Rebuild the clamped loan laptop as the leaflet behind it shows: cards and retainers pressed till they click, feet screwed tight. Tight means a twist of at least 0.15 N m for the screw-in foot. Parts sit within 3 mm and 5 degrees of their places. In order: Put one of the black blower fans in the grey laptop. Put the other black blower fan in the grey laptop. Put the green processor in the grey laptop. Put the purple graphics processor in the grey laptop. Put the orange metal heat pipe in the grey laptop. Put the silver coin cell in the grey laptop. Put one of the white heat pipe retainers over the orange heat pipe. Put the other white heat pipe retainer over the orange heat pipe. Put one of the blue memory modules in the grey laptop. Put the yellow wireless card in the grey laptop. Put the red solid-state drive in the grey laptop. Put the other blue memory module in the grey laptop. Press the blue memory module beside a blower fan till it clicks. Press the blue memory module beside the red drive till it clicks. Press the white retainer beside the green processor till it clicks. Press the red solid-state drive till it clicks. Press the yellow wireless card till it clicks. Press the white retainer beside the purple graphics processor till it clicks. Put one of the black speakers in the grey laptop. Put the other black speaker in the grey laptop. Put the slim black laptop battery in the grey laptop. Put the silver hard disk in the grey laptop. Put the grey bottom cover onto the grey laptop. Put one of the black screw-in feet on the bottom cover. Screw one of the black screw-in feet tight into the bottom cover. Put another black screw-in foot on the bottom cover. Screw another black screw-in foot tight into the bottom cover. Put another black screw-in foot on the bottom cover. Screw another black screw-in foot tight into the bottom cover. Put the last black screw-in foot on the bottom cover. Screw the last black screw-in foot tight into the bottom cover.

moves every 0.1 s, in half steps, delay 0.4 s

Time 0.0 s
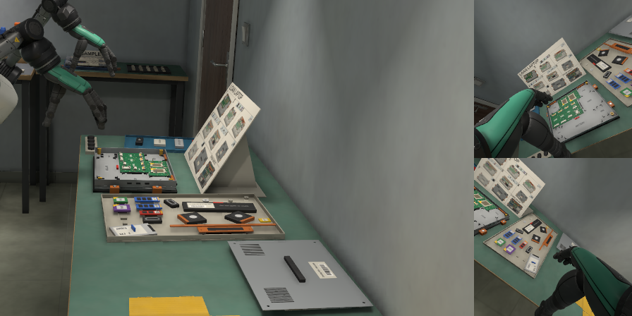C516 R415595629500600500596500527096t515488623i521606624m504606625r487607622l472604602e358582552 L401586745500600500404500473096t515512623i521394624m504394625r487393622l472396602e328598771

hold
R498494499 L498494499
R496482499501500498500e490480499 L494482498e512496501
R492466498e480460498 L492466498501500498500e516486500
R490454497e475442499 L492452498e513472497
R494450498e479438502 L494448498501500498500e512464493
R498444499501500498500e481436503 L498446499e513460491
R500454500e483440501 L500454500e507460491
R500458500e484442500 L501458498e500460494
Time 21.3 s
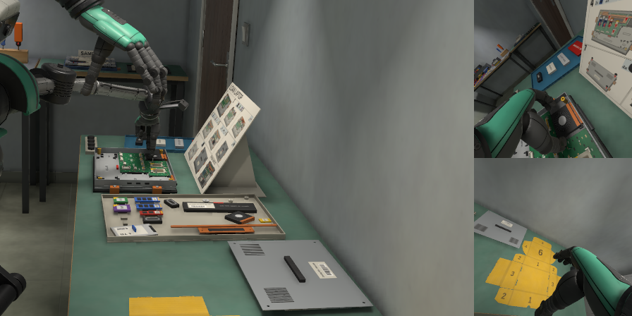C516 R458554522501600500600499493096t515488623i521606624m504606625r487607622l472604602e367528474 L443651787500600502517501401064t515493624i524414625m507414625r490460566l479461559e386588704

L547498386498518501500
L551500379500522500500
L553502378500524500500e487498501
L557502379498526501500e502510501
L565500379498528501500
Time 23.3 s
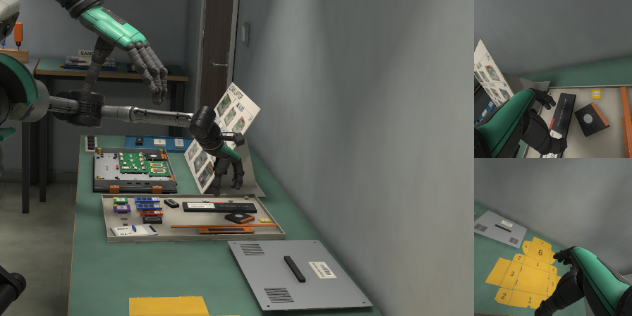C516 R458554522501600500600499493096t515488623i521606624m504606625r487607622l472604602e367528474 L507646685500600502441502419067t515494624i524412625m507412625r490460566l479461559e411603691

L500514500
L498506499499500498500
hold
hold
hold
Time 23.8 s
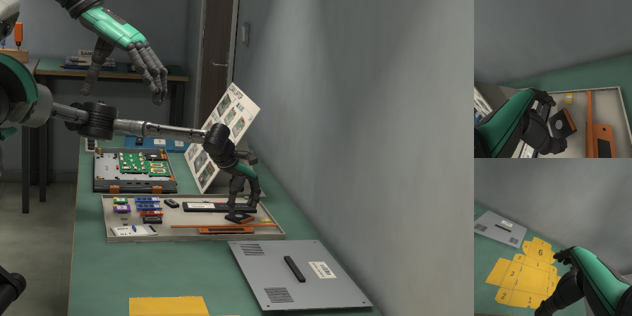C516 R458554522501600500600499493096t515488623i521606624m504606625r487607622l472604602e367528474 L516654675500600502435502424067t515494624i524412625m507412625r490460566l479461559e418607683

hold
L499506502
L499516502
L498524499
L498524499
L498516499
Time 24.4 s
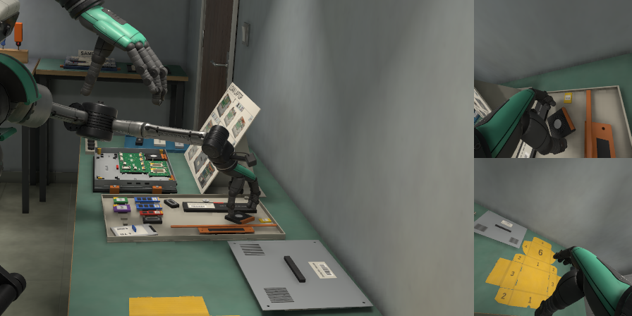C516 R458554522501600500600499493096t515488623i521606624m504606625r487607622l472604602e367528474 L516655675501600502435502424067t515494624i524412625m507412625r490460566l479461559e418608683

L500510500
hold
hold
hold
hold
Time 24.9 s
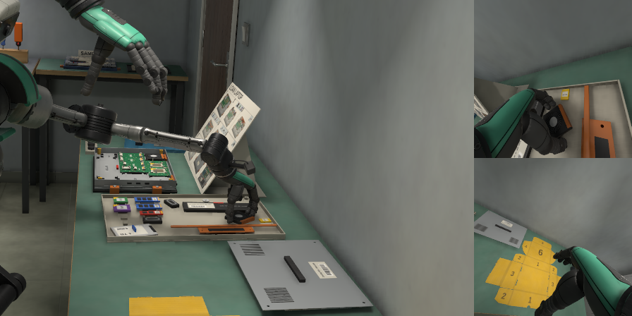C516 R458554522501600500600500493096t515488623i521606624m504606625r487607622l472604602e367528474 L516660675501600502435502424067t515494624i524412625m507412625r490460566l479461559e417609683

hold
hold
L500500500t500497500i500501500m500502500
Lt500494500i500505500m500505500
hold
Lt500494500i500505500m500505500
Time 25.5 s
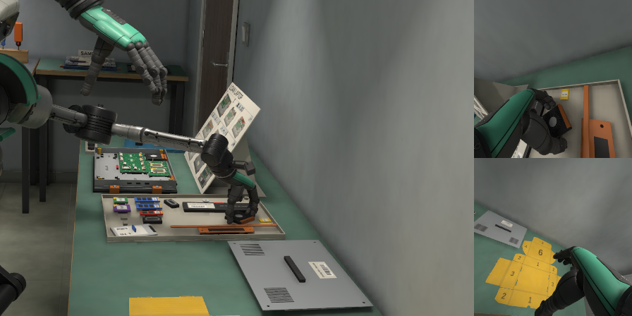C516 R458554522501600500600499493096t515488623i521606624m504606625r487607622l472604602e367528474 L516660675501600502435502424067t515495624i524412625m507412625r490460566l479461559e417610683

L500500500t500495500i500505500m500505500
Lt500495500i500505500m500505500
Lt500499500i500500499m500501500
Lt501491500i500503500m500503499r500500499
Lt501483498i499507499m500507498r500500497l500500497
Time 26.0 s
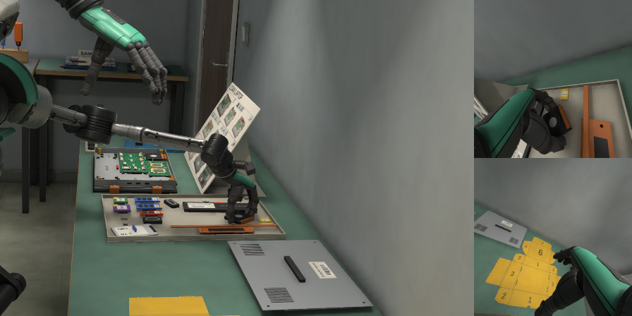C516 R458554522501600500600499493096t515488623i521606624m504606625r487607622l472604602e367528474 L516660675501600502435502424058t515490624i524417625m507417625r490460566l479461559e417610683

L500498500t502476497i499511500m499510498l501500497
L500494500t501478497i499510499r500500497
L500486500t501477497i499512499m500512498r500500497l501499498
L500476500l501500498
L498466501502498501500r500500497l500500498
L495456505502496501500t501477496r500500497l500500498e502480509
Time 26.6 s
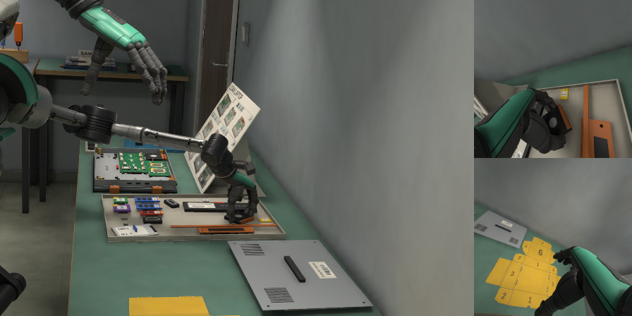C516 R458554522501600500600499493096t515488623i521606624m504606625r487607622l472604602e367528474 L516660675501600502435502424053t515488624i523420625m506420625r490460563l479461557e417610683

L489450511500492500500
L467454534500484500500r500499498l500499498
L443464557500476500500
L420480577500468500500
L408492590500460500500t502477496m499512497r499499499l500499499
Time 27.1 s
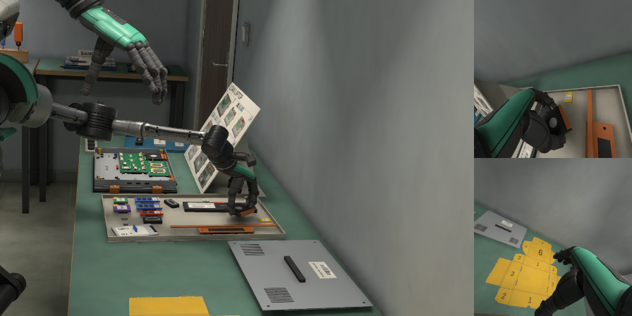C516 R458554522501600500600500493096t515488623i521606624m504606625r487607622l472604602e367528474 L515653675501600503436503423053t515488624i523420626m507420625r491460559l479460554e418607684

L403498595499454502500
L402500597499452502500
L402500597499452502500r500499499
L402500597500452500500
L403498595500456500500
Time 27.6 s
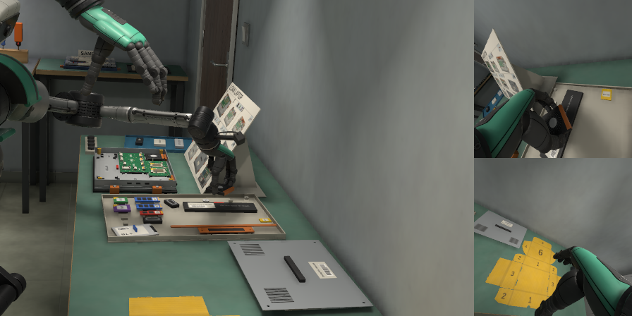C516 R458554522501600500600500493096t515488623i521606624m504606625r487607622l472604602e367528474 L499645691502600503457503410053t515487624i523420626m507420625r490459557l479459552e406602694

L408500590499460502500
L419502581499466502500
L431508568499474502500
L452516547499484502500
L472520527502492501500
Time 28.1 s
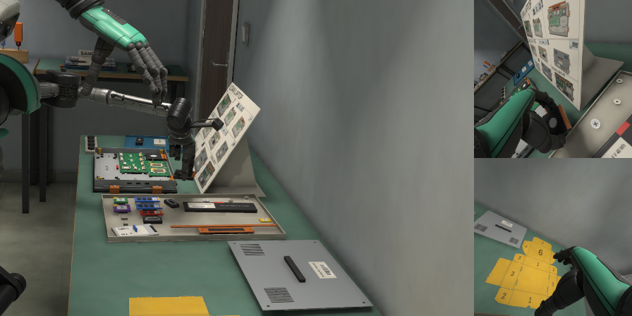C516 R458554522500600500600500493096t515488623i521606624m504606625r487607622l472604602e367528474 L473646717501600503498503400053t515487624i523420626m506420625r490458556l478458551e388590703

L486518513
L496510505
L500504500
hold
hold
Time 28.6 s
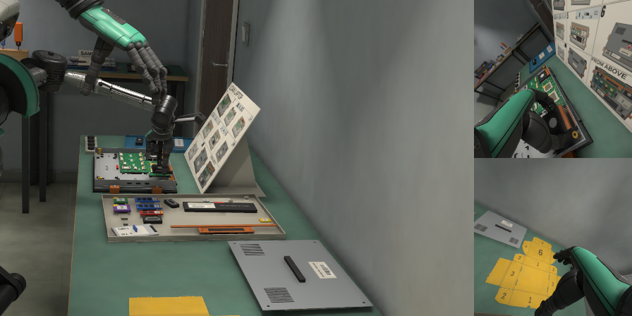C516 R458554522501600500600499493096t515488623i521606624m504606625r487607622l472604602e367528474 L458649732499600503519503402053t515487624i523420626m506420625r490458556l478458551e380581705

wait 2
L502508501498500499500
L502514501
L501518502499500498500
L501518502
L500514500501500498500t500477496r500499499
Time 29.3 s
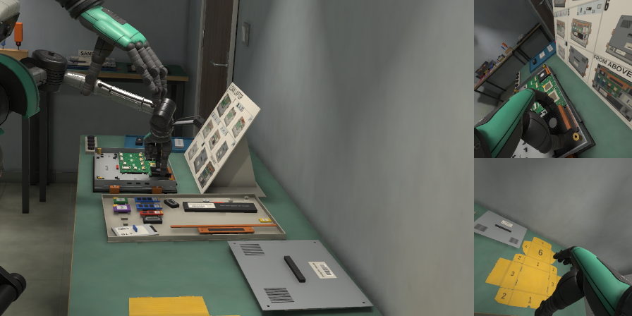C516 R458554522501600500600499493096t515488623i521606624m504606625r487607622l472604602e367528474 L457650733499600503519503402053t515487624i523420626m506420625r490458556l478458551e379581705

L500508500t500483498i500509499m500509498r500499500
L500502500t500494500i500503500m500503500
Lt501500500i500499500m500499500r500501500
Lt501501500i500498500m500499500
Lt500501500i500498500m500498500
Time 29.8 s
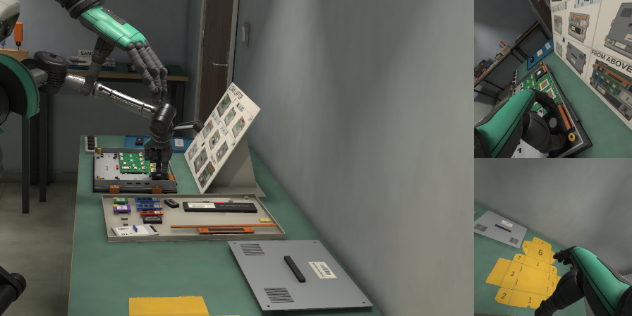C516 R458554522501600500600499493096t515488623i521606624m504606625r487607622l472604602e367528474 L458655733501600502519502402053t515487624i523420626m506420625r490458556l478458551e380582705

Lt500502500i500498500m500498500
Lt500504500i500496500m500496500
Li500497500r500500501l500500501
Lt500502500r500501502
Lt500499500r500501505l500502505
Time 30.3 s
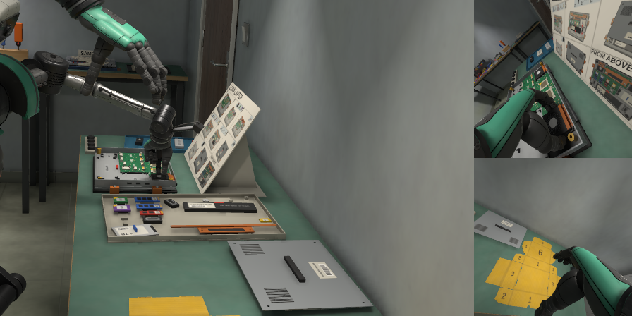C516 R458554522501600500600499493096t515488623i521606624m504606625r487607622l472604602e367528474 L458655733501600502519502402057t515490625i524418626m506418626r490458556l478458551e380582705

Lt500499500l500501503
Ll501503504
L501500498r500500505l501501503
Ll501501503
Lr500500504
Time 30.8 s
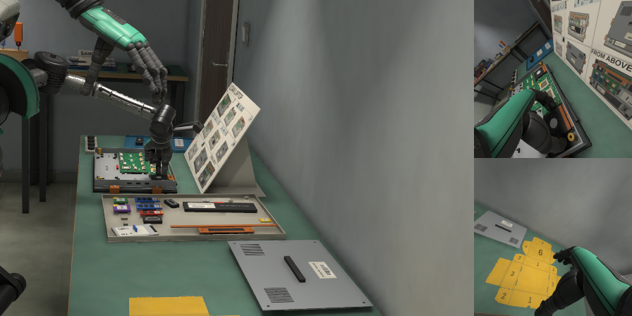C516 R458554522501600500600499493096t515488623i521606624m504606625r487607622l472604602e367528474 L458655733501600502519502402064t515493625i524414626m506414626r490459558l478459553e380582705

Ll500500502
hold
hold
hold
hold
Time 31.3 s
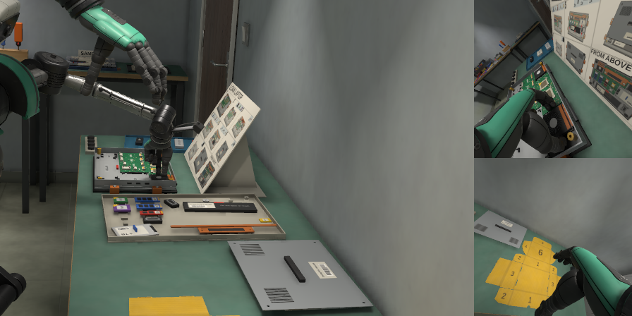C516 R458554522501600500600499493096t515488623i521606624m504606625r487607622l472604602e367528474 L458655733501600502519502402063t515492625i524414626m506414626r490460566l479461558e380582705

L500494500
L498486499
L498478499
L500474500
L500468500
L500466500
L500472500
L500482500
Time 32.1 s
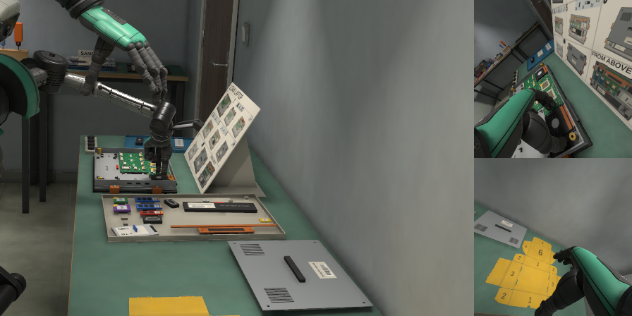C516 R458554522501600500600499493096t515488623i521606624m504606625r487607622l472604602e367528474 L458653733501600502519502402063t515492625i524414626m506414626r490460566l479461560e380581705

hold
hold
hold
hold
hold
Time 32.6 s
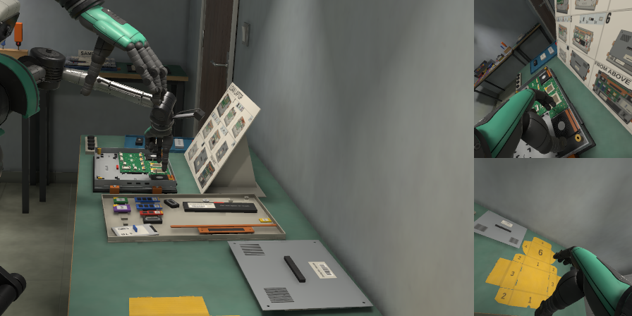C516 R458554522501600500600499493096t515488623i521606624m504606625r487607622l472604602e367528474 L458646733501600502519502402063t515492625i524414626m506414626r490460566l479461560e378579705

Li500499500m500501499
Lt500504500i498494500m499512496
Lt500512500i495487500m498530481
Lt500517499i493483499m499536464
Lt500515498i493487498m501527461
Li496493498m501513472
Lt500504499m501504488
Lm501502493
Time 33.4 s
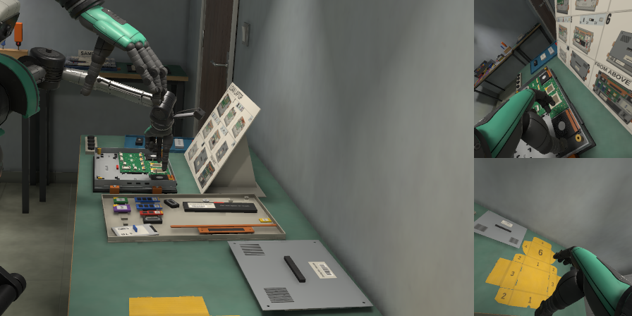C516 R458554522501600500600499493096t515488623i521606624m504606625r487607622l472604602e367528474 L458645733501600502519502402064t515497625i522408626m505429619r490460566l479461560e378579705

Lm500500495
hold
L497498495t500489502i500505502
L493498488t500484501i500511502
L486500475t500485498i500511501
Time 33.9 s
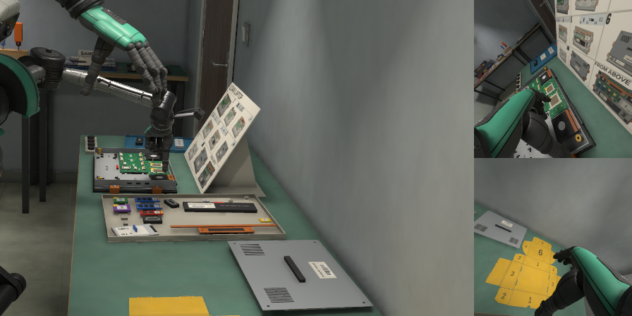C516 R458554522501600500600499493096t515488623i521606624m504606625r487607622l472604602e367528474 L458645733501600502519502402072t515512623i515394624m506457578r490460566l479461560e378579705

L478500459t500489493i500511498e481492501
L469498439t501490487i500511491e477486500
L462498423498498499500t501490485i500513484
L451500407498498501500t500495491i501511485
L445500393498498501500t500495494i500503492
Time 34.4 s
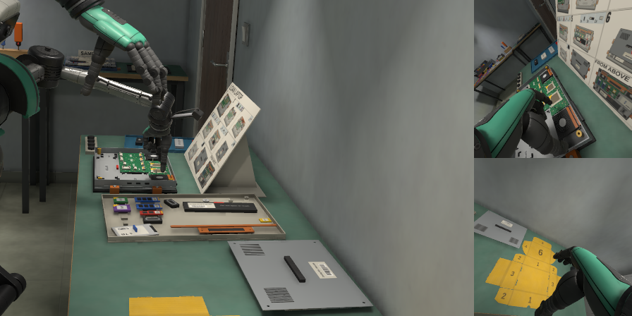C516 R458554522501600500600500493096t515488623i521606624m504606625r487607622l472604602e367528474 L456645730501600502519502402052t515498624i515405626m506456574r490460566l479461560e377578705

L444504391499496504500i500503497
L445512393t500497500i500502500r500500499l500500499
L457530411498498501500t500499499i500501499r499500500l500499500
L469550439498498501500t500499500i500501500
L483556466
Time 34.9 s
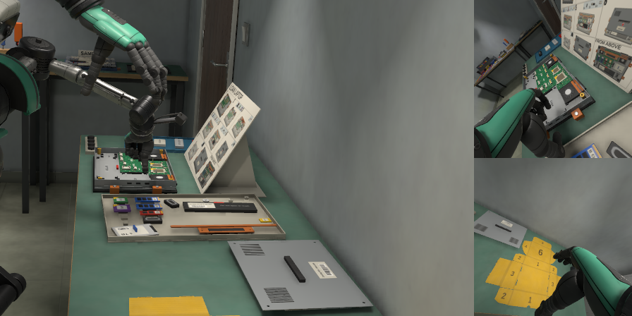C516 R458554522500600500600500493096t515488623i521606624m504606625r487607622l472604602e367528474 L445645709502600502520502402031t516485608i516422608m506456574r490460566l479461560e371572704

L494546486i500501500l501500500
L499530498
L498516499r501500500
L498506499
L500502500
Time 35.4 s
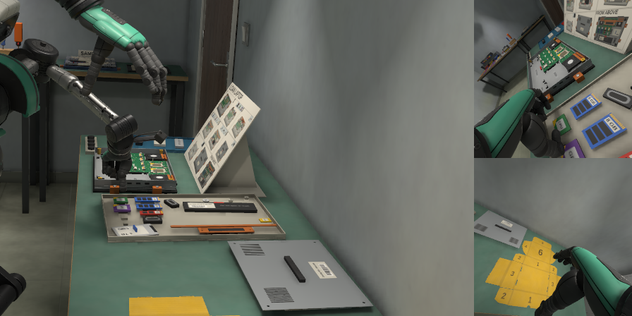C516 R458554522501600500600499493096t515488623i521606624m504606625r487607622l472604602e367528474 L435653690501600502522502402027t516482607i516424608m506456574r490460566l478461560e374575705

hold
hold
hold
hold
L498508501t500501500i500499500
